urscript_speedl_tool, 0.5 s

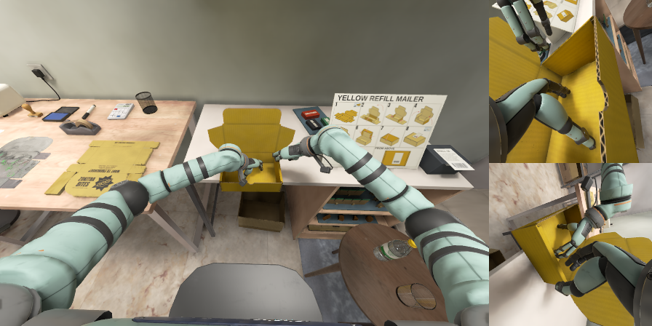R 153 475 417, 2 88 47, -100 1 2, 33, tips 13 16 104, 18 62 106, 4 62 105. L 32 562 408, -2 100 8, -80 3 -60, 81, tips 13 11 103, 18 -89 104, 4 -91 105. Base. Head 1 47. Camera 574, 0 77 64, 100 0 0

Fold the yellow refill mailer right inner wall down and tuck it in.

speedl(in_tool([0.014, -0.004, 0.024, 0.00, 0.00, 0.00]), a=5) # right
rq_move(151) # right
set_thumb([0.000, 0.000, 0.000]) # right
set_index([0.000, 0.000, 0.000]) # right
set_middle([0.000, 0.000, 0.000]) # right
speedl(in_tool([0.000, -0.001, 0.000, 0.00, 0.00, 0.00]), a=5) # left
rq_move(0) # left
set_thumb([0.001, 0.002, -0.002]) # left
set_index([0.000, 0.000, 0.000]) # left
set_middle([0.001, 0.004, -0.002]) # left
set_base([0.000, 0.000, 0.000])
set_head([0.00, 0.00])
